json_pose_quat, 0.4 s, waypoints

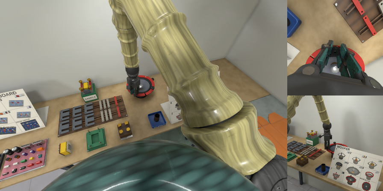R 703 -155 130, 0 0 -100, 86 51 0, 23. Base. Head -19 52. Camera 121 -25 847, 58 -20 -79, -33 -94 0
{"arm": {"position": [0.703, -0.155, 0.130], "rotation": [0.001, -0.497, -0.868, 0.000], "gripper": 0.023}, "base": [0.000, 0.000, 0.000], "head": [-0.334, 0.908]}

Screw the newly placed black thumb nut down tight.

{"arm": {"position": [0.703, -0.154, 0.131], "rotation": [-0.002, -0.719, -0.695, -0.002], "gripper": 0.017}}
